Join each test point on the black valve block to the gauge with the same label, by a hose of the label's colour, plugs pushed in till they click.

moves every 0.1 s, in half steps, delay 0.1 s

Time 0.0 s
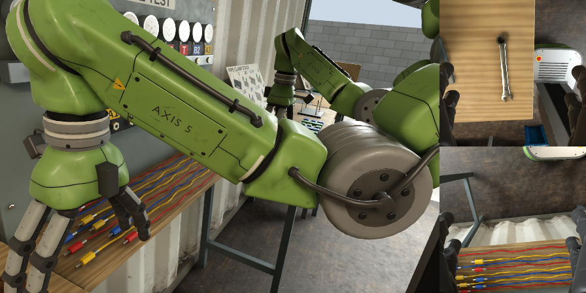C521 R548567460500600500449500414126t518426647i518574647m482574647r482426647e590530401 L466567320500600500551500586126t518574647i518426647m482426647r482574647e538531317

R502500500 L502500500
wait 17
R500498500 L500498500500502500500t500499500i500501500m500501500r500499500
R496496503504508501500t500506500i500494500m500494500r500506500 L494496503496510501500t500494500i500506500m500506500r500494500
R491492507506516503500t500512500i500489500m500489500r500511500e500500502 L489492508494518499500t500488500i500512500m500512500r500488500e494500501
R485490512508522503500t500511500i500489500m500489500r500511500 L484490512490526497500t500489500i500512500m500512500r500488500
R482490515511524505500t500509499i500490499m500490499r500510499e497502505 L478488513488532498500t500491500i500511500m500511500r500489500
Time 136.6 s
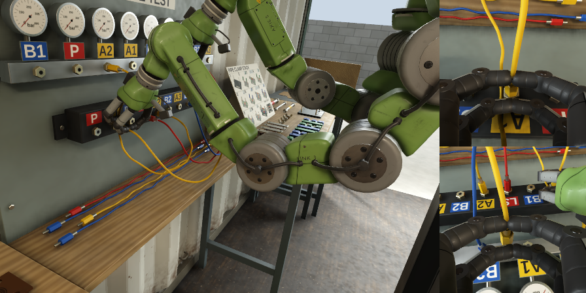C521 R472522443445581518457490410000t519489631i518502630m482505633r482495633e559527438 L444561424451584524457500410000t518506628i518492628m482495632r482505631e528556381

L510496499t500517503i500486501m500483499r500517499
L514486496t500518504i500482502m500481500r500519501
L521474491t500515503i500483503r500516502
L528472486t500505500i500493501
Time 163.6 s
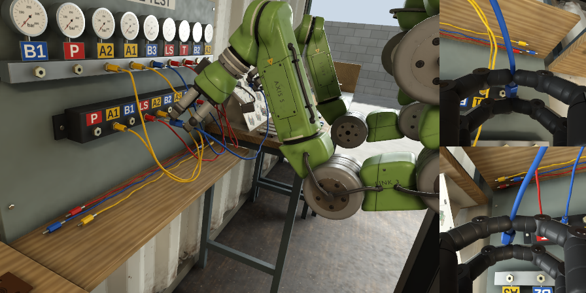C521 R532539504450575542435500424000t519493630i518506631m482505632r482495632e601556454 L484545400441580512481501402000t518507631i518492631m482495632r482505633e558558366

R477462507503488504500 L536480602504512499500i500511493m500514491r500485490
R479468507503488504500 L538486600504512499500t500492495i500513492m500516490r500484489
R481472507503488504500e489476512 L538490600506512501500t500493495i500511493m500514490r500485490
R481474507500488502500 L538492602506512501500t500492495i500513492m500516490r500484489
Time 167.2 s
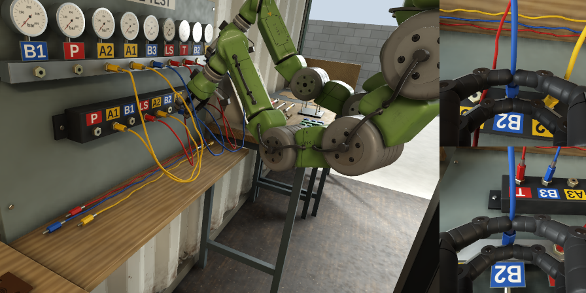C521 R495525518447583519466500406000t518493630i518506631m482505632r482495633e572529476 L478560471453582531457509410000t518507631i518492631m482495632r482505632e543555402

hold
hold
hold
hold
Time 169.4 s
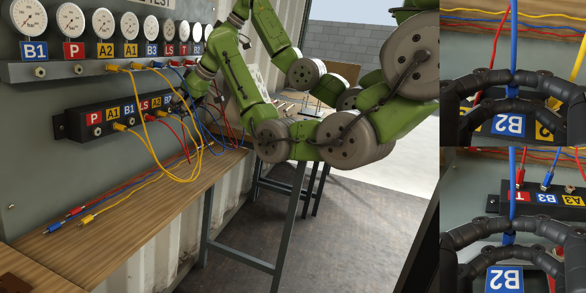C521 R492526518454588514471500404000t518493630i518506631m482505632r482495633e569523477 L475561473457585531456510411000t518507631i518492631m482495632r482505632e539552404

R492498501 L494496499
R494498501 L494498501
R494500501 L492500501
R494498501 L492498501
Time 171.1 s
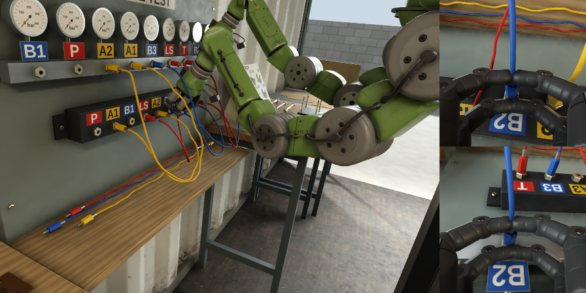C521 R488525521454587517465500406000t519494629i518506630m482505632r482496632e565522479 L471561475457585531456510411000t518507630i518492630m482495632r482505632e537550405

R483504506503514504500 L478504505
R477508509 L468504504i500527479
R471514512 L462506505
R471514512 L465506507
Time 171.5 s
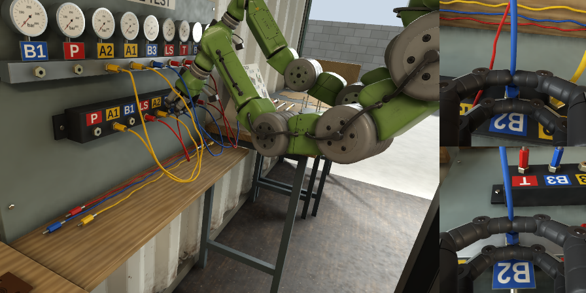C521 R488525522453585522457500410000t519494628i518506629m482505632r482496632e564524478 L470561475457585531456510411000t518506629i518492629m482495632r482505632e536549405

Lt500483488
hold
Ri500474480
hold
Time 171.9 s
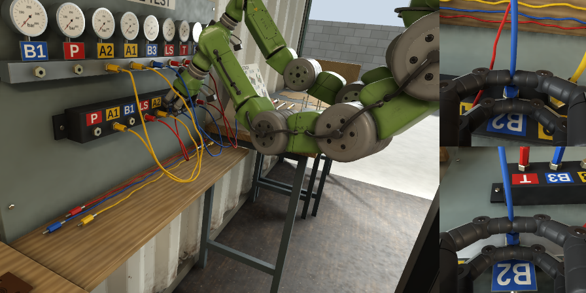C521 R486526522453585523456500410000t519494628i518506629m482505632r482496632e563524478 L469561476458585531456511411000t518506629i518492629m482495632r482505632e535548406

hold
R483508506 L476504503
R492504503500500498500t500513492i500478484m500475478r500526478 L490502499t500486490i500523484m500525478r500474478
R500498498t500500498i500494494m500492490r500508490 L504498497t500499497i500507494m500508490r500492490
R502496498t500487502i500512501m500512498r500487498 L504498497t500513502i500490501m500487498r500513498
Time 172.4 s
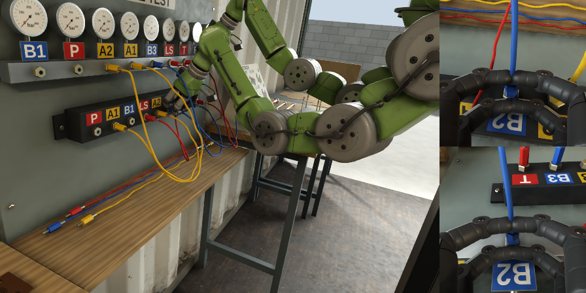C521 R487526522453585522456500410000t519494628i518506629m482505632r482496632e563524478 L470561475457585531456511411000t518506629i518492629m482495632r482505632e536549405

R502494498t500482504i500518502m500519500r500480500 L504496497t500517503i500483502m500481500r500519499
R509482495t500482504i500521503r500482501 L511484492t500518504i500481503
R521474489500500502500t500491501i500512501r500489501 L523472489t500508500i500488501
R536472483503500506500t500499499i500504500m500504500 L536470481500500502500t500502499i500496500m500494500
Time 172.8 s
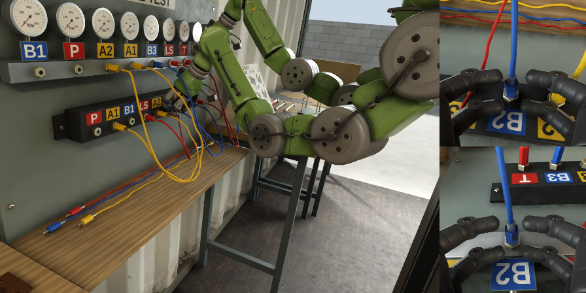C521 R486525522454586522457500410027t519477631i518521630m482520630r482480631e564523478 L470560475457585530457510410027t518523632i518479630m482480630r482520630e537550405

R548478479505500507500 L545476474503498504500t500499499
R563482471506500511500i500499500 L560478464503498506500i500501500
R578482465506500515500 L574476454503500506500
R592484461508500517500 L587474446503498508500m500501500
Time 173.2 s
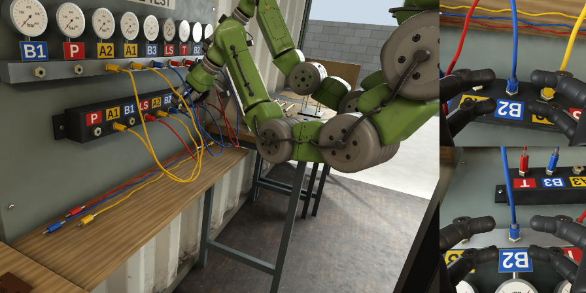C521 R496520518448582525456500410033t519476630i518525630m482524631r482476631e571527475 L479555470454583532457510410033t518525631i518475630m482475630r482524630e542553403

R600490462508502515500 L588474438503498508500
R601510468506508511500 L572480420501496506500
R595534475503512508500 L547486403499492504500
R583558487500518502500 L520494392496488501500
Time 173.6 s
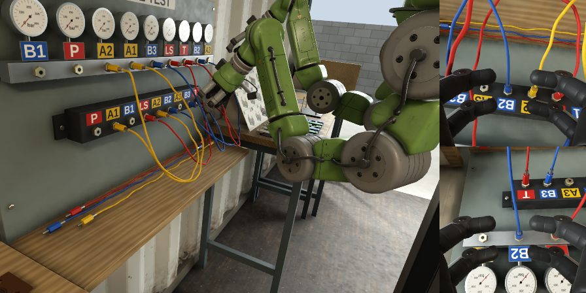C521 R516519512440574531454499411032t519476630i518524630m482524631r482476631e586538468 L496550457449580533457510410033t518524631i518475630m482475630r482524630e553559394

R572574498499522496500e532536480 L497500387496488499500e524496426
R565584505497522494500e555558462 L481504388494488499500e522492424
R559590506495522495500 L473506389494486499500e517494431
R553596505495524493500 L471508391494486499500e514498440
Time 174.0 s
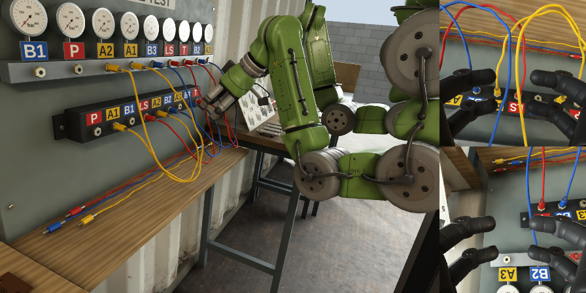C521 R532532511444573539442499418032t519476630i518524630m482524631r482476631e598552461 L497549435447580528464508407033t518524631i518475630m482476630r482524630e559559379

R545596506495524491500 L467508391494486499500e513498448
R533600504493522491500 L463508392494486499500
R523602503491520491500 L463510392494486499500
R514604502491518491500 L465516394494486499500
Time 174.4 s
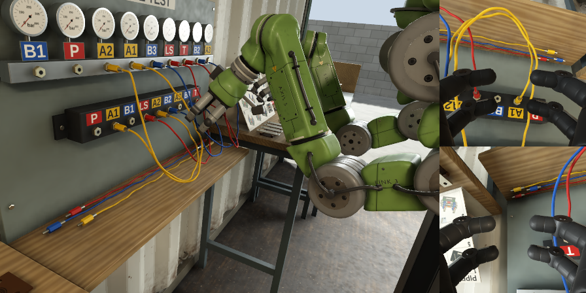C521 R542553513455578544430499429032t519476630i518524630m482524631r482476631e607564453 L491551412445581520473506404033t518524631i518475630m482476630r482524630e561559367

R510604503491518491500 L466524396494484497500
R506604501491518491500e525526478 L466534400494482497500
R502606502489516491500 L469550405495482497500
R495604507489512491500 L473566417495482495500
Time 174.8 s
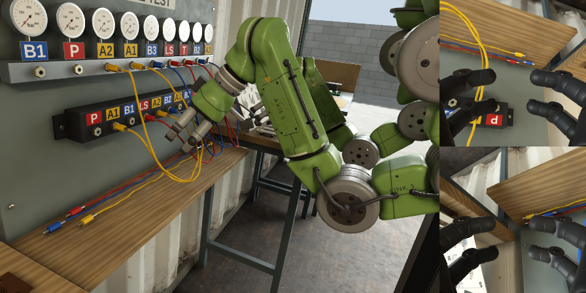C521 R544576514466583544421499439032t519476630i518524630m482524631r482476631e613571449 L483556390445583511484503401033t518524631i518475630m482476630r482524630e562562361

R486598516489506491500 L476580431497480494500
R470590528488496489500 L481592450497480494500
R451576541488486487500e480504519 L485602464499480492500e527536488
R438548551490476489500e437490557 L486606474499482492500e517514494
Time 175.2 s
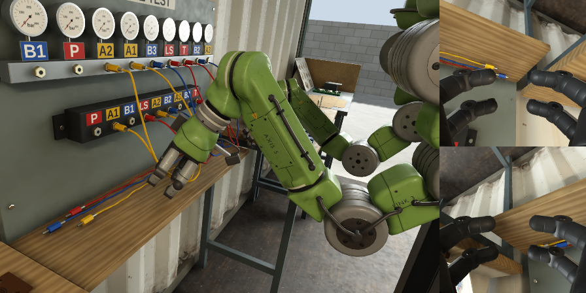C521 R541597517474589537418500443032t519476630i518524630m482524631r482476631e611575450 L478572375448585502497501400033t518524631i518475630m482476630r482524630e565571358

R431526556490470489500 L481606478499486492500
R429510558491466491500 L469600494499496492500
R429504556491464491500 L449588509499506490500
R431500554491464493500 L433564529498520488500
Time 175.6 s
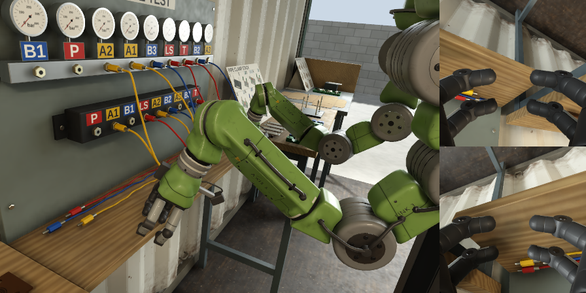C521 R527606528475593526431502427032t519476630i518524630m482524631r482476631e597572463 L473595371454589497507500400033t518524631i518475630m482476630r482524630e568576357

R430500552493466493500 L425540544498530488500
R440500547495470495500 L422518553498536488500
R455498536495476497500 L425506555499538490500
R476496519498486498500 L427500556499538492500
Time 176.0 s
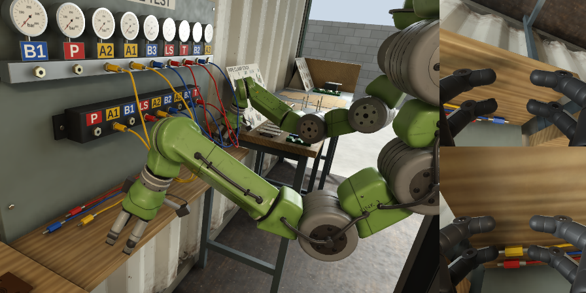C521 R512607538477596514451501413032t519476630i518524630m482524631r482476631e582562478 L458606379463593503488499401033t518524631i518475630m482476630r482524630e552574360

R493494507500494500500 L429500554499538492500
L438498547499534492500
R502496498 L451498539499528494500
L473496524502516498500
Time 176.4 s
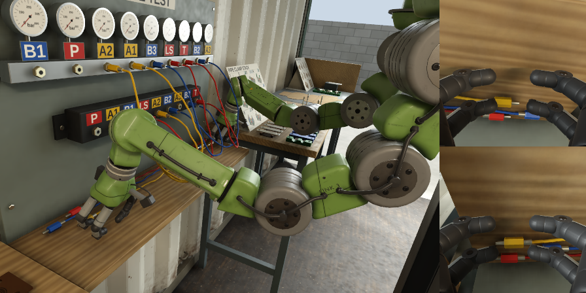C521 R509607541477597511456500410032t519476630i518524630m482524631r482476631e579558481 L443607390471595511463499407033t518524631i518475630m482476630r482524630e534566365

L491496509502506500500
hold
hold
hold
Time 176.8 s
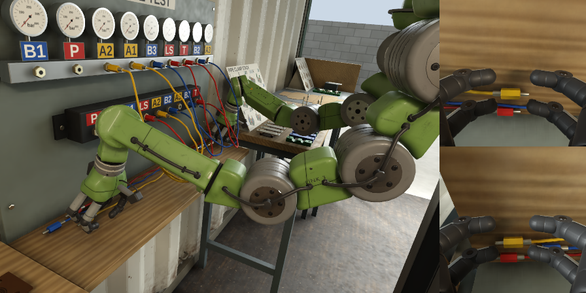C521 R509607541477597511456500410032t519476630i518524630m482524631r482476631e579559481 L439607393474596513457501410033t518524631i518475630m482476630r482524630e529564366

hold
R502498500
hold
R502498500 L502498500
R502498500
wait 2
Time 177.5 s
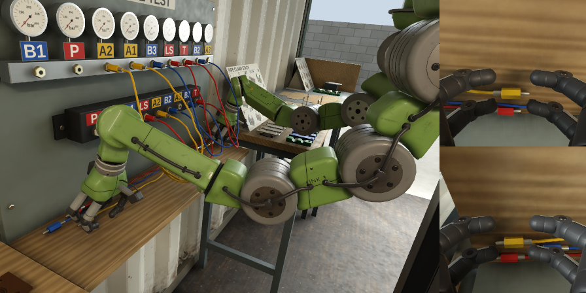C521 R509607541477597511456500410032t519476630i518524630m482524631r482476631e579559481 L439607393474596513457501410033t518524631i518475630m482476630r482524630e529564366

R487502506497500494500t500505500i500495500m500495500r500505500 L487500508495500495500t500495500i500505500m500505500r500495500
R472504514494498489500 L472504516492500489500
R462508519492498485500i500495500m500495500r500505500 L462508519492500485500i500505500m500505500
R466514517492498485500t500502500i500496500m500496500r500504500 L466514517492498485500t500498500i500504500m500504500r500496500
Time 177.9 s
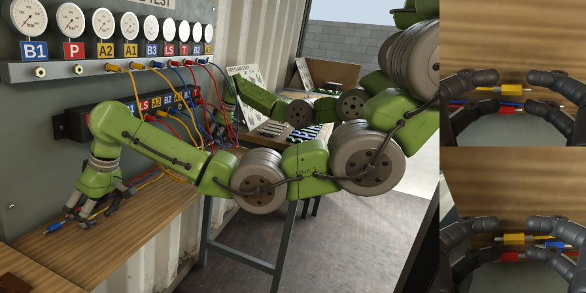C521 R505608543482598508457500410024t519480630i518520630m482520631r482480631e575554485 L436608395479597510457500410025t518520631i518479630m482480630r482520630e524560368

R479516509494498489500t500502500 L479516511494498489500t500498500
R496518499497500492500t500498500i500499500m500499500r500501500 L498520500495500493500t500501500i500500501m500501500r500500501
R516514486499500494500t500503498i500493497m500493497r500508497 L519516489497500492500t500497498i500507497m500507497r500493497
R529506474499498496500t500501500i500499500m500499500r500501500 L532508482497502492500t500499500i500501500m500501500r500499500
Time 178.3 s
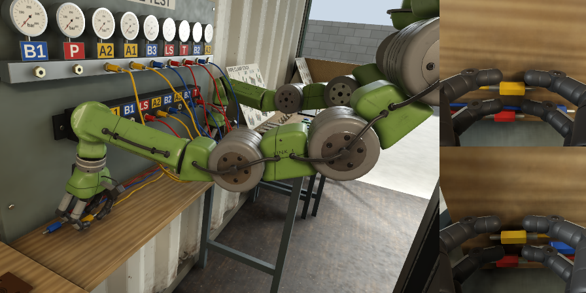C521 R501612545490599504458499409021t519481630i518517630m482517630r482483631e566544491 L432612397487599505457499410021t518519630i518482631m482482630r482517631e515552372

R536504467497490496500t500504499i500495498m500495498r500505498 L537504475497510492500t500496499i500506498m500505498r500494498
R536500465497482496500t500500501i500503501m500503501r500497501 L535500473497520494500t500500501i500498501m500497501r500503501
R532500467500474498500i500502501m500503501r500497501 L531500474497528494500i500498501r500503501
R526500468500468498500i500503502 L527500474497534496500m500497502
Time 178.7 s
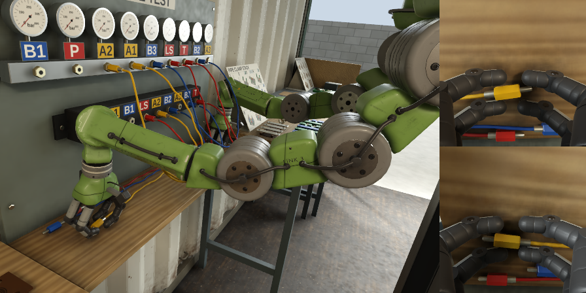C521 R508613538492600502466500406015t519484630i518515629m482514629r482486629e571550486 L439613392493600504448500414015t518516630i518486629m482485629r482514630e518555370

R524500470500464498500 L525500476498536498500
R522498471500464500500e507504491 L523500477500536500500e515518488
R522498471498464500500e518510483 L521498477500536500500
R522498471500466500500 L523500475500536500500
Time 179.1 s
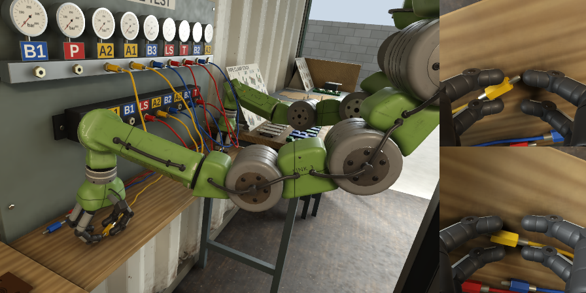C521 R513613532493600500491500400018t519483630i518517631m482517630r482483630e576555481 L444613387495600505428500431018t518517631i518484630m482483631r482517630e522558367

R523500473500466500500 L523498477500536500500
R521500473500466500500 L521500477500534500500
R519500477500470500500 L518498481500530500500
R516500482500476498500 L516500484500524500500
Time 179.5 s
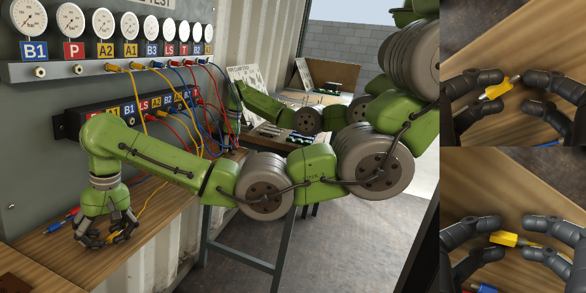C521 R517613526492600499516500401018t519483630i518517631m482517630r482483630e580558477 L448613383496600506413500451018t518517631i518483630m482483631r482517630e526560364

R509498489500486498500 L509500491500514500500
Rm500501501
hold
hold
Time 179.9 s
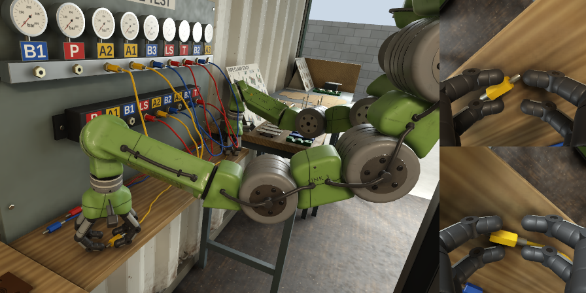C521 R519613525493600498525500403018t519483630i518517631m482517630r482483630e581558476 L450613381496600507409500459018t518517631i518483630m482483631r482517630e527561363

hold
R502480498t500497500i500503500m500503500r500497500 L504480499t500502500i500497500m500497500r500502500
R502462498500504502500t500492500i500509500m500510500r500491500 L502462500500498500500t500508500i500490500m500490500r500508500
R500464498501514506500m500509500 L502462500501486504500t500508500i500491500m500491500r500508500
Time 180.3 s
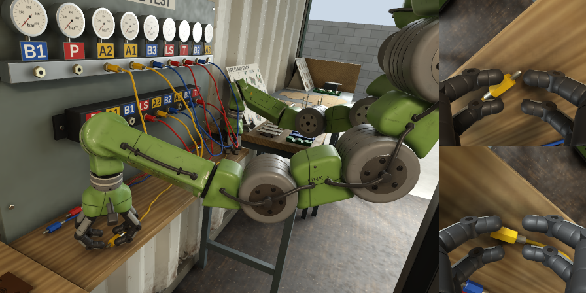C521 R518610524493600498524500403021t519481630i518518631m482518631r482482630e581558476 L450611381497600507409500459020t518518631i518482630m482482631r482518630e527561363

R502478498503526510500m500506500 L502476500503474510500i500494500m500494500
R500486498504532512500 L502486502508468511500
R500490498504534512500 L503490504508466511500
R500492498506534511500 L503494504506466511500
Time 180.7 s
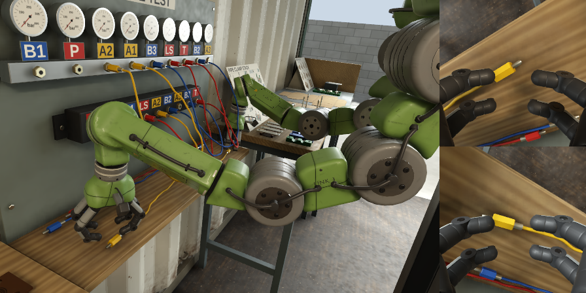C521 R518606524486599502506503400035t519475630i518525631m482526631r482475630e584559474 L450606381489599509418496443035t518526631i518474630m482474631r482525630e530562363

R499494496506534511500m500499500 L503496504506466511500
R499496496506534511500 L502496502508466511500
R497496496506534513500 L503496504508466511500
R497496496504534514500 L501494504508466511500
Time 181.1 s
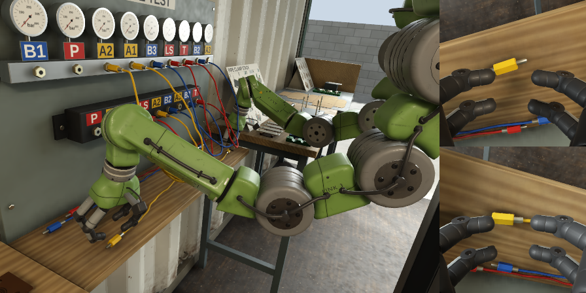C521 R517605524480597511480507402035t519475630i518526631m482525631r482474630e587563470 L449605382479597509436493424035t518526631i518474630m482474631r482525630e535566362

R499496496504534514500 L503496504506466511500
R500496498506534511500 L503496504506466511500
R499496496506534511500 L503496504508466511500
R497496496506534511500 L501494504508466511500
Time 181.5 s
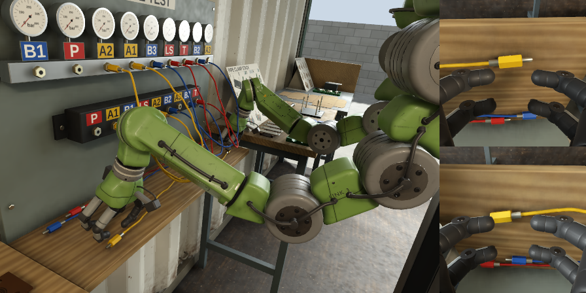C521 R517604524475595520456507411035t519475630i518526631m482525631r482474630e590567466 L449604383469595507458492410035t518526631i518474630m482474631r482525630e540569363

R497496496506534511500 L501496504506466511500
R499496496504534512500 L503496504506466511500
R499494496504534514500 L503496504508466511500
R498494498506534513500 L503494504508466513500
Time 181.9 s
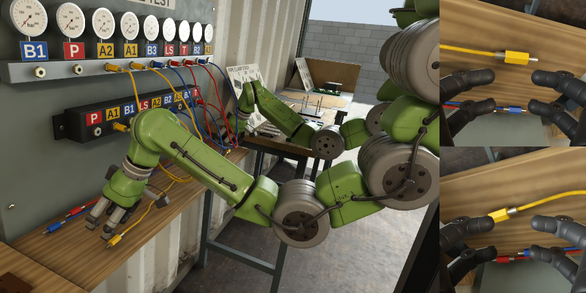C521 R516603523473592529434505425035t519475630i518526631m482525631r482474630e592570463 L449603384460592502482494402035t518526631i518474630m482474631r482525630e544572363

R497496496506534511500 L503496504506466511500
R497498496506532511500 L503496504505468509500
R498496498505526509500 L500496502505472509500
R500496498503516506500 L500498502503484506500
